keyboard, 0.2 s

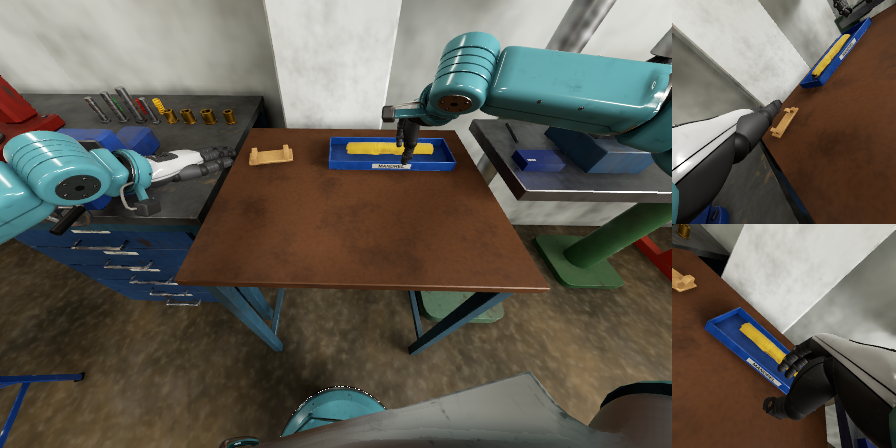R 152 289 448, 1 100 10, 6 -10 99, 42, tips 15 18 124, 21 75 125, 4 76 125. L -272 335 361, 8 97 23, -34 25 -91, 29, tips 55 -104 74, 27 -143 97, 5 -153 102. Base. Camera 1270, 0 78 63, 100 0 0

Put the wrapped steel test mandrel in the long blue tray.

esc
